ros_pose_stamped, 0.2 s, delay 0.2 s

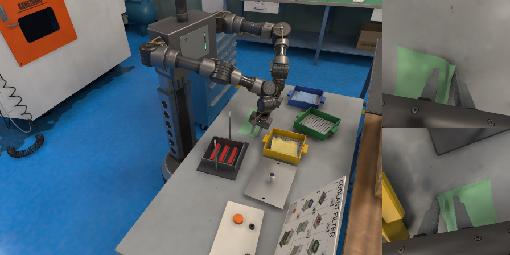R 558 4 23, -20 -6 -98, -94 -27 21, 25. L 498 203 24, -20 -6 -98, 94 27 -21, 25. Base. Camera 1186 -976 1041, -59 49 -64, 69 71 -9
right_pose: {position: {x: 0.5577, y: 0.0041, z: 0.0233}, orientation: {x: 0.796, y: -0.596, z: -0.062, w: 0.087}}
right_gripper: {position: 0.0253}
left_pose: {position: {x: 0.4983, y: 0.2031, z: 0.0243}, orientation: {x: -0.597, y: -0.795, z: 0.084, w: 0.062}}
left_gripper: {position: 0.0250}
base: {forward: 0.0000, left: 0.0000, turn_left: 0.000}

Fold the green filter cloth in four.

right_pose: {position: {x: 0.5584, y: 0.0043, z: 0.0585}, orientation: {x: 0.796, y: -0.597, z: -0.059, w: 0.081}}
right_gripper: {position: 0.0323}
left_pose: {position: {x: 0.5082, y: 0.2057, z: 0.0538}, orientation: {x: -0.601, y: -0.793, z: 0.082, w: 0.061}}
left_gripper: {position: 0.0380}
